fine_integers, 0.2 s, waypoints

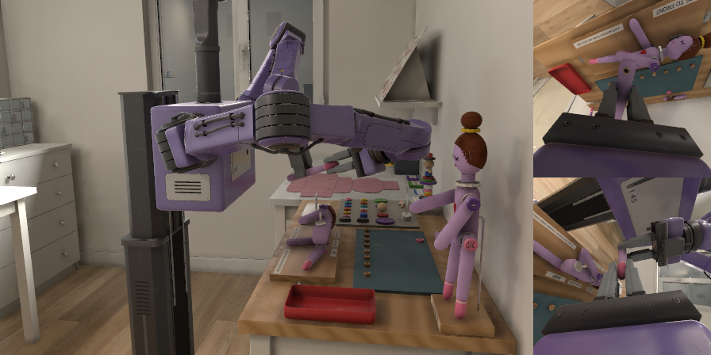R 367 -62 245, -81 47 -35, -28 22 94, 16. L 295 -21 220, 29 -16 -94, 49 87 0, 22. Base. Camera 451 -1228 438, -20 96 -19, 98 20 -2
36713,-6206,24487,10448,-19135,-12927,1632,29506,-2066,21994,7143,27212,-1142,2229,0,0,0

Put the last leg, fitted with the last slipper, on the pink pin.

36256,-5895,24373,10494,-19071,-12850,43,30106,-2370,22275,7120,27100,-1196,19,-4,0,2
